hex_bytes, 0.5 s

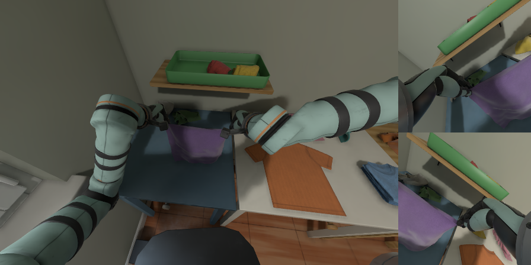R 113 333 295, -18 96 21, 17 -18 97, 0, tips 11 48 99, 17 37 103, 3 44 105. L -113 335 323, 22 96 17, 0 18 -98, 0, tips 12 -38 105, 20 -42 106, 4 -39 105. Base. Head -3 41. Camera 1345, 1 76 65, 100 -1 0

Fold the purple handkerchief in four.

7C289A943800800800FFF80380D7FB7F57F27FC8008008007D876A944800800800FFF800800800800800800800800800800800800800800
